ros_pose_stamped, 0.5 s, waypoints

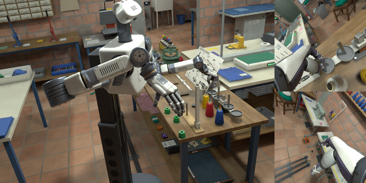R 358 -419 476, 0 0 -100, 96 -29 0, 96, tips 15 -12 123, 21 106 124, 4 106 125, -13 107 122, -28 104 102. L 480 551 114, 0 1 -100, -89 -46 0, 4, tips 16 -37 124, 24 -54 125, 6 -57 125, -10 -41 57, -21 -41 52. Base. Camera 549 -1262 976, -31 84 -44, 95 30 -10
right_pose: {position: {x: 0.3579, y: -0.4194, z: 0.4758}, orientation: {x: 0.804, y: 0.595, z: -0.002, w: 0.002}}
right_gripper: {position: 0.0960}
right_thumb: {thumb_x: 0.0150, thumb_y: -0.0120, thumb_z: 0.1231}
right_index: {index_x: 0.0211, index_y: 0.1057, index_z: 0.1242}
right_middle: {middle_x: 0.0040, middle_y: 0.1063, middle_z: 0.1253}
right_ring: {ring_x: -0.0125, ring_y: 0.1067, ring_z: 0.1216}
right_little: {little_x: -0.0281, little_y: 0.1044, little_z: 0.1022}
left_pose: {position: {x: 0.4804, y: 0.5507, z: 0.1143}, orientation: {x: -0.855, y: 0.519, z: 0.003, w: 0.001}}
left_gripper: {position: 0.0035}
left_thumb: {thumb_x: 0.0157, thumb_y: -0.0370, thumb_z: 0.1238}
left_index: {index_x: 0.0239, index_y: -0.0541, index_z: 0.1254}
left_middle: {middle_x: 0.0064, middle_y: -0.0568, middle_z: 0.1246}
left_ring: {ring_x: -0.0095, ring_y: -0.0407, ring_z: 0.0572}
left_little: {little_x: -0.0214, little_y: -0.0408, little_z: 0.0522}
base: {forward: 0.0000, left: 0.0000, turn_left: 0.000}

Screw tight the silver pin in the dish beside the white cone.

right_pose: {position: {x: 0.3589, y: -0.4196, z: 0.4755}, orientation: {x: 0.804, y: 0.595, z: -0.002, w: 0.002}}
right_thumb: {thumb_x: 0.0149, thumb_y: -0.0120, thumb_z: 0.1231}
left_pose: {position: {x: 0.4815, y: 0.5513, z: 0.1149}, orientation: {x: -0.483, y: 0.876, z: 0.002, w: 0.000}}
left_gripper: {position: 0.0000}
left_thumb: {thumb_x: 0.0158, thumb_y: -0.0512, thumb_z: 0.1187}
left_index: {index_x: 0.0220, index_y: -0.0470, index_z: 0.1228}
left_middle: {middle_x: 0.0061, middle_y: -0.0495, middle_z: 0.1213}
left_ring: {ring_x: -0.0103, ring_y: -0.0425, ring_z: 0.0560}
left_little: {little_x: -0.0214, little_y: -0.0417, little_z: 0.0513}
base: {forward: -0.0001, left: 0.0001, turn_left: 0.000}
